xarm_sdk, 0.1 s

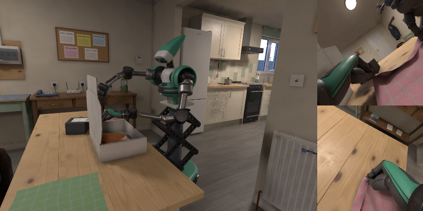R 648 -110 841, 22 33 -92, -2 -94 -34, 0, tips 14 48 122, 22 52 126, 5 48 125, -12 47 122, -28 49 109. L 645 106 842, 73 -16 -66, -64 14 -75, 0, tips 13 -48 124, 22 -50 126, 4 -48 126, -13 -47 122, -28 -49 109. Base. Camera 837 1292 1205, -46 -87 -21, -89 46 3
right.set_servo_cartesian([647.9, -110.2, 841.2, -159.6, -11.5, -5.7])
right.set_gripper_position(0)
right.move_thumb(14.0, 47.9, 122.3)
right.move_index(22.3, 51.7, 126.1)
right.move_middle(4.5, 47.9, 125.0)
right.move_ring(-12.3, 46.6, 121.9)
right.move_little(-28.0, 48.8, 108.9)
left.set_servo_cartesian([645.1, 105.6, 842.0, -131.3, -0.1, -102.3])
left.set_gripper_position(0)
left.move_thumb(13.0, -48.1, 123.6)
left.move_index(22.0, -50.5, 125.7)
left.move_middle(3.6, -48.1, 126.1)
left.move_ring(-12.9, -46.6, 121.7)
left.move_little(-27.9, -49.2, 109.1)
base.move(0.0, 0.0, 0.0)

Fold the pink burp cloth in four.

right.set_servo_cartesian([642.3, -110.4, 850.4, -159.8, -10.0, -5.4])
right.move_thumb(20.2, 78.4, 103.9)
right.move_index(18.9, 28.5, 114.2)
right.move_middle(4.9, 37.5, 119.1)
right.move_ring(-12.3, 46.5, 121.9)
right.move_little(-27.9, 48.7, 108.9)
left.set_servo_cartesian([638.1, 105.5, 850.0, -133.3, -0.3, -104.4])
left.set_gripper_position(4)
left.move_thumb(20.1, -82.7, 103.2)
left.move_index(17.6, -27.1, 113.5)
left.move_middle(5.1, -35.6, 118.9)
left.move_little(-27.8, -49.1, 109.1)
base.move(-0.1, -0.1, 0.0)
